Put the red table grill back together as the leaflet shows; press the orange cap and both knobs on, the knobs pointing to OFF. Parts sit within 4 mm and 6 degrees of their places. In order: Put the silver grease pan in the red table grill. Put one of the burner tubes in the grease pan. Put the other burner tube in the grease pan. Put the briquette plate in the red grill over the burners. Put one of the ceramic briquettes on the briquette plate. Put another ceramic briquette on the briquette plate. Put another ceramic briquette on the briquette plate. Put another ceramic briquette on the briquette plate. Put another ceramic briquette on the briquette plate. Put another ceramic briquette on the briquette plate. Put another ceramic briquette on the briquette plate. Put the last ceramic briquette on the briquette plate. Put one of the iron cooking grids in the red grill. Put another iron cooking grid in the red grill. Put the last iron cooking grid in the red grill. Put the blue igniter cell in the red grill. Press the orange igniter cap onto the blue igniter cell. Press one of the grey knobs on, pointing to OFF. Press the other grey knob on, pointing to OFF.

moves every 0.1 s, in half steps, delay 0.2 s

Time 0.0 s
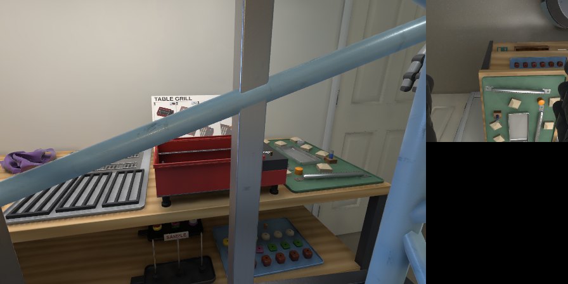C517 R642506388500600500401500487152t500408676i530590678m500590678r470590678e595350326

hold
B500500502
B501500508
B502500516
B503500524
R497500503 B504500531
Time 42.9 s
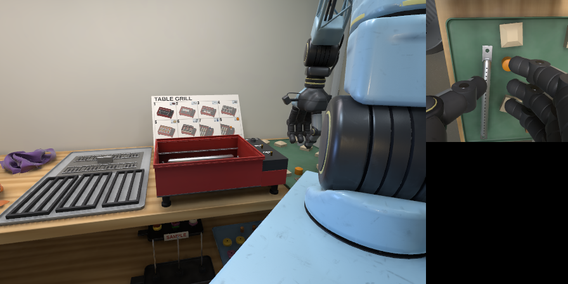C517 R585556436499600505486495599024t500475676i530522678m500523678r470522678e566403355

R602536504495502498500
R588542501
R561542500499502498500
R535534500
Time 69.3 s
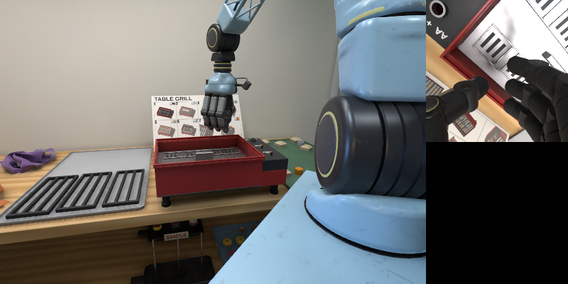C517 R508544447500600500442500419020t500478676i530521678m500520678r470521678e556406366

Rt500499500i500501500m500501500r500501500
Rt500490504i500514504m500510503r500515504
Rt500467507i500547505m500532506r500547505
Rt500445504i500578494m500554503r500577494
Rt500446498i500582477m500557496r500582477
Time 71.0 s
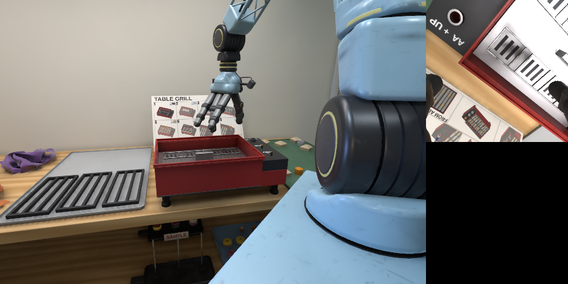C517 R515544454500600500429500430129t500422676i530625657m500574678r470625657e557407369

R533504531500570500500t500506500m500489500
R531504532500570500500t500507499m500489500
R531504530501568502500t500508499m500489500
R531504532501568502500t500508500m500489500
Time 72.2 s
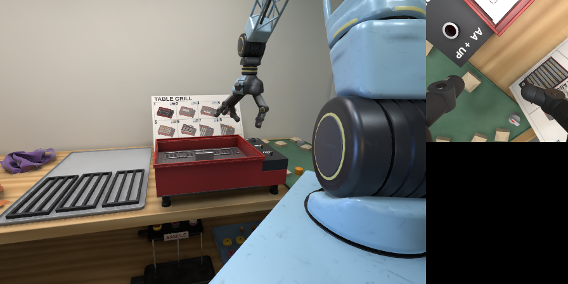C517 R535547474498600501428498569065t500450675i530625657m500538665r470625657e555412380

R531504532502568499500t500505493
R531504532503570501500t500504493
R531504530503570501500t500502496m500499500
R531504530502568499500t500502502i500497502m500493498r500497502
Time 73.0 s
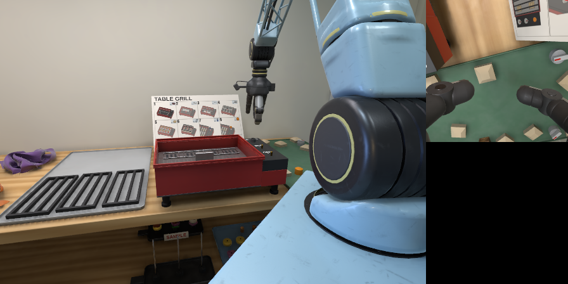C517 R548548488501600503523497597050t500461664i530624657m500534663r470623657e549417388

R535512546502566499500t500500499
R545522563502544499500
R552534580500520500500e518554571
R552546591500506500500e525564578
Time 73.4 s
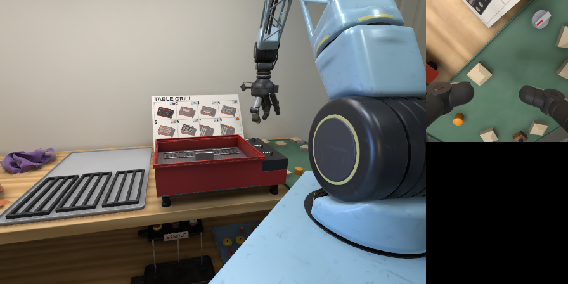C517 R556551498503600503563496578052t500461661i530625657m500536663r470625656e547423396

R544550592e523572579
R531556591
R524560590
R519562585
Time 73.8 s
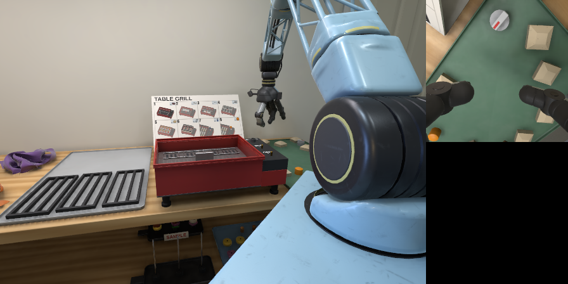C517 R565562517503600502565497576052t500461661i530625657m500536663r470625656e551438414

R512560578
R506548559
R502534540
R501516522
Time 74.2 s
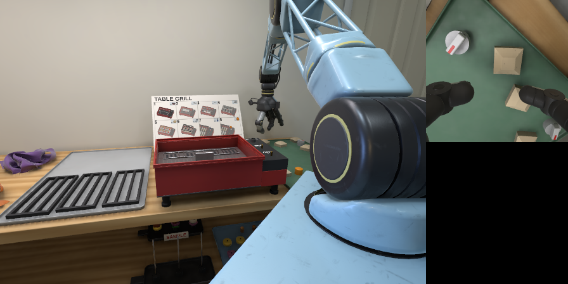C517 R568573532503600502565497576052t500461661i530625657m500536663r470625656e553452425

R500508509
hold
hold
R500510500
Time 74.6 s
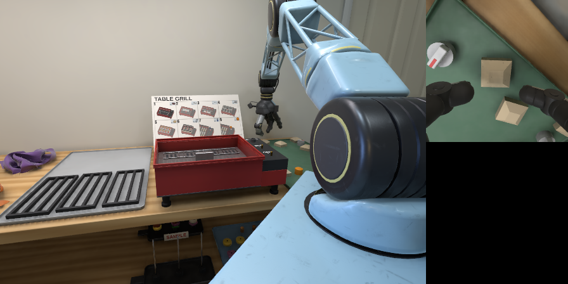C517 R569577536503600503565496576052t500461661i530625657m500536663r470625656e554459430

R500524500
R502544499
R502554499502500499500
R502550499
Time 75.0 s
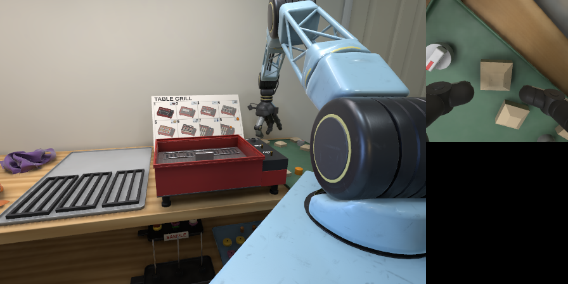C517 R569581536503600503565496576052t500461661i530625657m500536663r470625656e554461431

R500534500t500502497m500498497
R499520498t500505497m500495497
R500512500t500508498
Rt500508499m500496500
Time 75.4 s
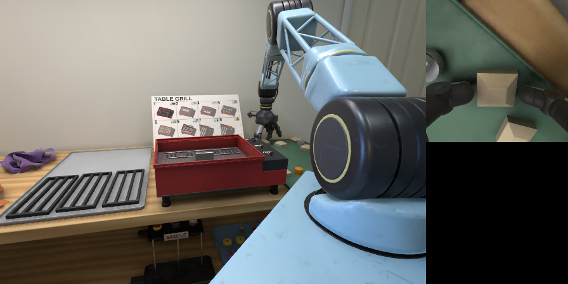C517 R569590536503600503565495576047t500463659i530625657m500534661r470625656e554465433

Rt500497502m500499500
Rt500497501i500498502m500495498r500498502
Rt500501500i500494505m500491497r500494505
Rt500504498i500493506m500490496r500493506
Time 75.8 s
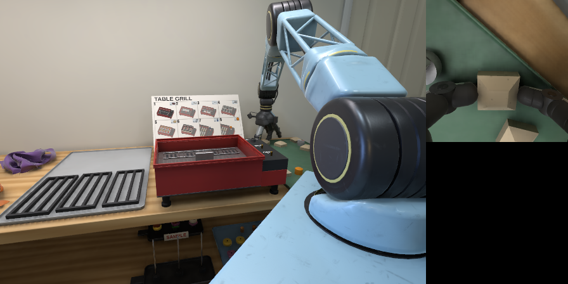C517 R569590536503600504565495576044t500465659i530624657m500532660r470624657e554465433

R499500498i500492506m500492497r500492506
Rt500506496i500492506m500492497r500492506
Ri500492506m500492498r500492506
R498498501t500507497i500492505m500490498r500492505
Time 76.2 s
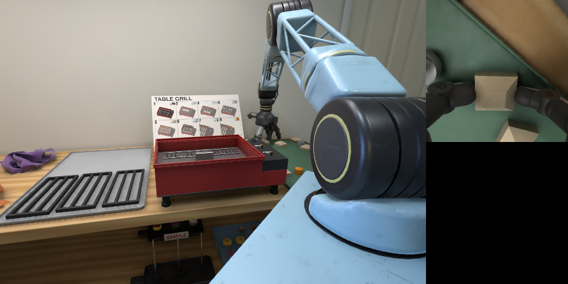C517 R569590536503600504565495576041t500465659i530615664m500529659r470617663e554465433

R498492501i500492505r500492505
R499482498i500492505m500489496r500492505
R498460496i500492505r500492505
R498438496501502502500i500492504r500492505
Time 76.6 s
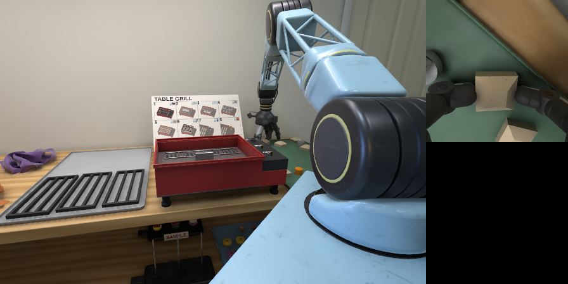C517 R569589536504600504565495576041t500466658i530605671m500530660r470610668e554464432

R492414492500506500500i500493503r500492505
R487400484500510500500i500494502r500492504
R476396475500512500500r500492504
R469402463499514498500
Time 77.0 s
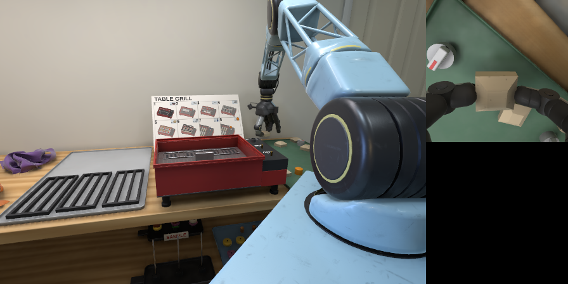C517 R567572535503600504568495573041t500466658i530596675m500530660r470600674e552455427

R457416451499514498500
R445428439501514497500
R439446429501514497500e467430434
R432464423499514498500e466438436
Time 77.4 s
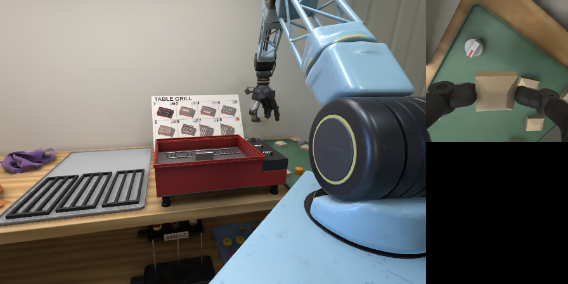C517 R559554525505600505575493566041t500466658i530594676m500530660r470595676e545440415

R428482420500514500500
R426492419500514500500
R425498417499514498500
R428500418499514498500
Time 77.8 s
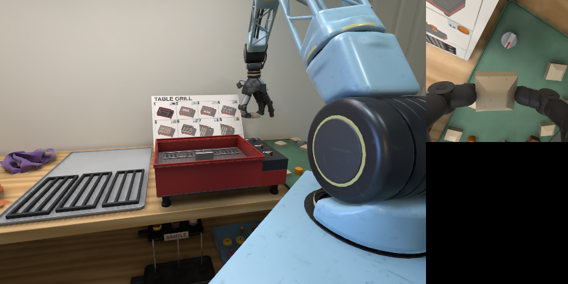C517 R544549508506600506581492557041t500466658i530594676m500530660r470595676e538427401

R427500416499514498500
R428496418499514498500
R426498419499514498500
R426500419499514498500
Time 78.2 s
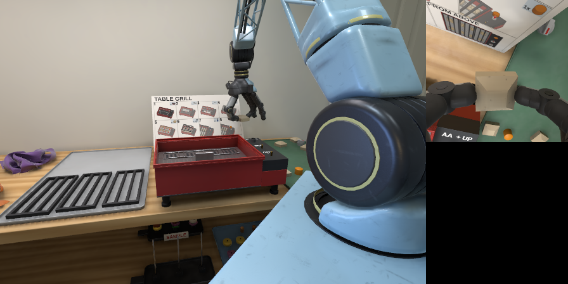C517 R529549490508600506587490548041t500466658i530594676m500530660r470595676e530419388

R428498418499516498500
R428498418499514498500
R428498418497514499500
R428498418497514499500
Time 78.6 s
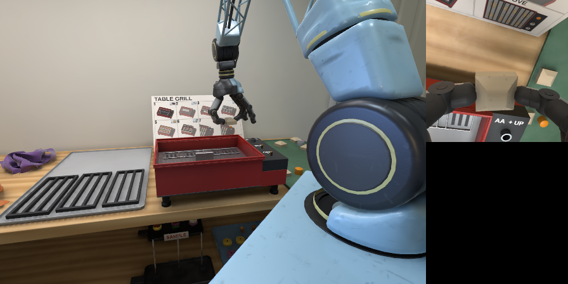C517 R513549473510599505592489539041t500466658i530594676m500530660r470595676e524414375

R427500416499514498500e488484453
R427502416499514498500
R428504418500514500500
R429510422500514500500
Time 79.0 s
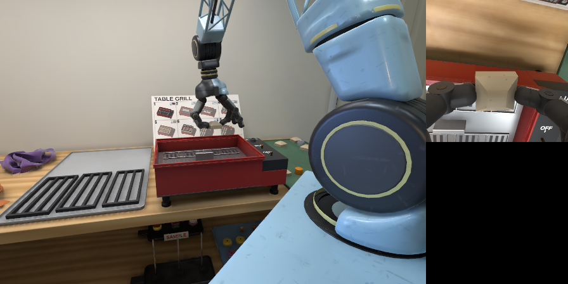C517 R500549457512599504595487530041t500466658i530594676m500530660r470595676e521411367

R433518426499510498500
R442526436497506499500
R459530455
R478530475
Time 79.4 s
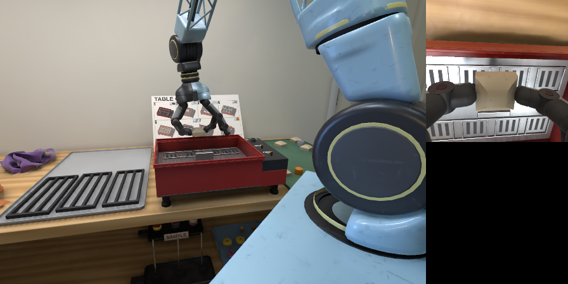C517 R484552440513599503597486521040t500466658i530594676m500530660r470595676e516409358

R492520491
R498510496
hold
R500500500
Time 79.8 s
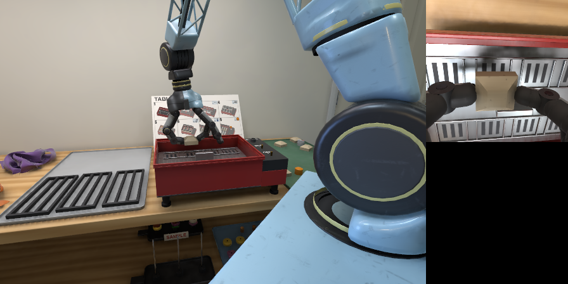C517 R481557436513599503597487521040t500466658i530594676m500530660r470595676e513410358

hold
hold
R503508501502502499500
R505516502
R503528501
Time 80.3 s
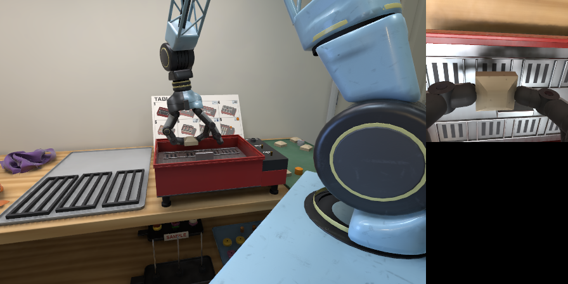C517 R481558436513599503597487520040t500466658i530594676m500530660r470595676e513411359

R503532501t500504499m500491496
R501530502t500501500m500497499
R500522500t500499500m500501500
R500512500
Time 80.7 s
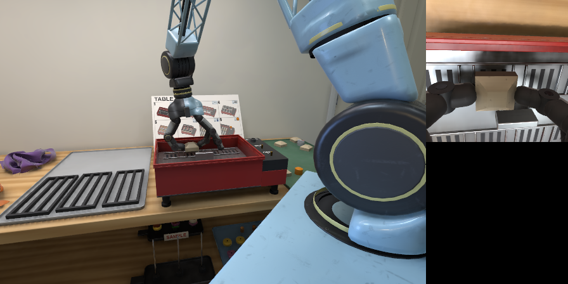C517 R482564437514599503597486520041t500465658i530594676m500530660r470595676e510413362

R500508500t500498500i500507497m500504500r500507497
Rt500497500i500510495m500504500r500510495
Rt500498500i500512494r500512494
Ri500510494r500510494
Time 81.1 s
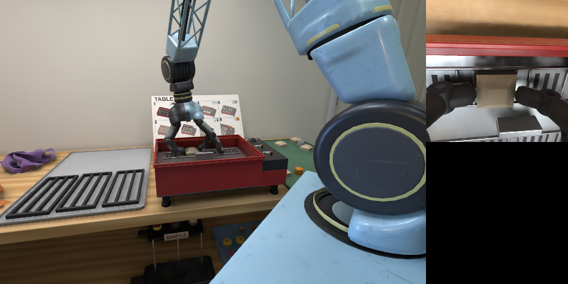C517 R482566437513599503597486520044t500464658i530598674m500532660r470599675e509413363

Rm500501500
Rt500499500
hold
R500498500i500501500
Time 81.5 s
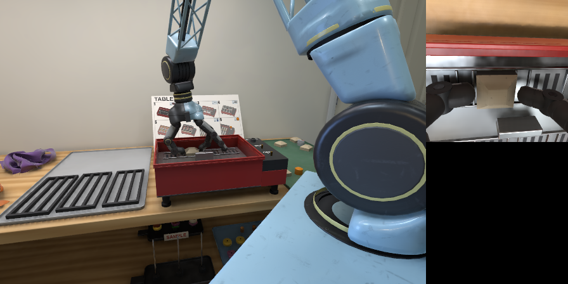C517 R482566437513599503597486520048t500463658i530609668m500534660r470610668e509414363

R500490500
R502476499t500498503i500503498m500502502r500503498
R515458500500506500500i500508494m500503503r500508494
R534444503500512500500i500510493r500511492
R557444506501524502500i500508494m500501501r500510493
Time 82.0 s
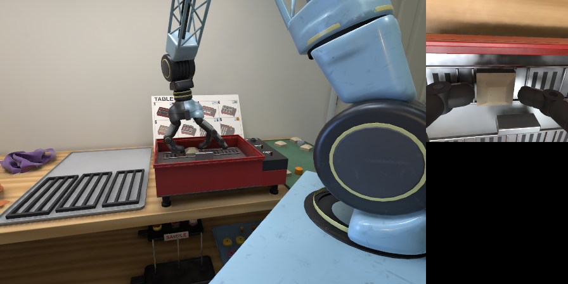C517 R482563436513599503597486520050t500462659i530612667m500535661r470612667e512412360

R573454508499534503500i500506495r500506495
R584468507499538503500i500504496r500503498
R586478507499540503500r500503497
R587484506499540503500i500502499r500503497
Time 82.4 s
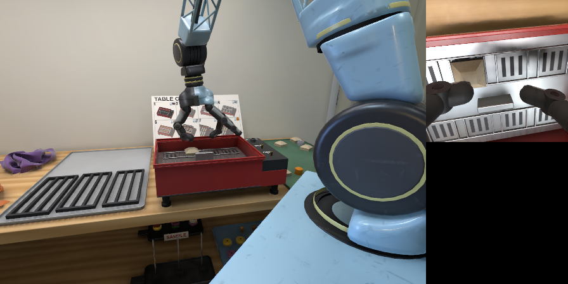C517 R493553437512599501599488504053t500461661i530621660m500537663r470623659e519408356

R588488508498540501500
R589492509500538500500
R588492508501538502500
R587492506501540502500
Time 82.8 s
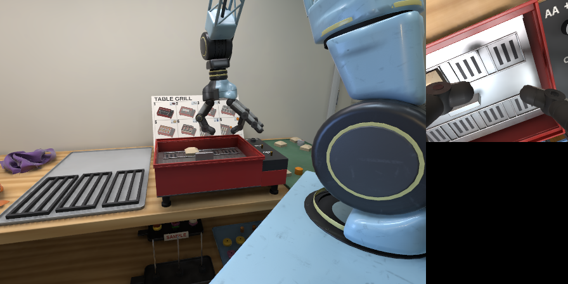C517 R513549439510599497595490471053t500461661i530625657m500537663r470625657e528405354

R588492508501540502500
R588496508500538500500
R588498508501538502500
R588506508503540501500
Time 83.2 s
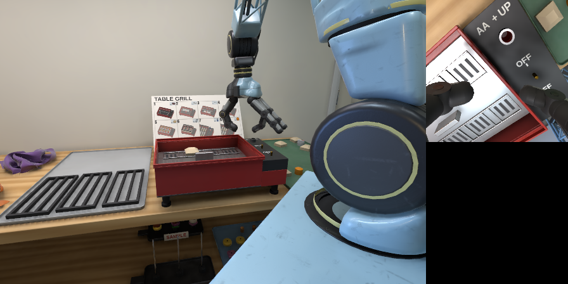C517 R530547440507600496585492448053t500461661i530625657m500537663r470625657e532404354

R587516506503540501500
R581530506502538499500e508508534
R575542507502538499500
R563558505502540499500
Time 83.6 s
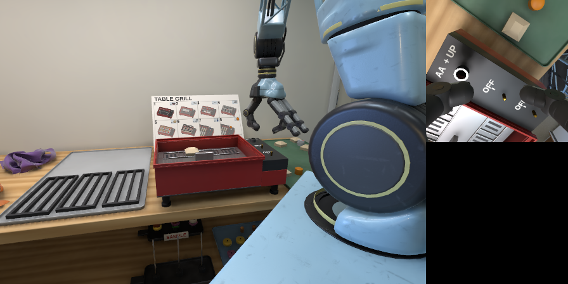C517 R548549442504600495566494425053t500461661i530625657m500537663r470625657e535404357

R550570505503538501500
R535580505503534501500
R525584502503530501500
R513570501502520499500
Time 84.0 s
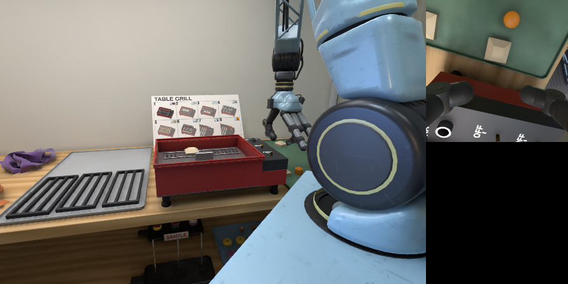C517 R563562443502600495540495408053t500461661i530625657m500537663r470625657e534410373

R506550499
R502526499502502499500
R499514498
R498504501
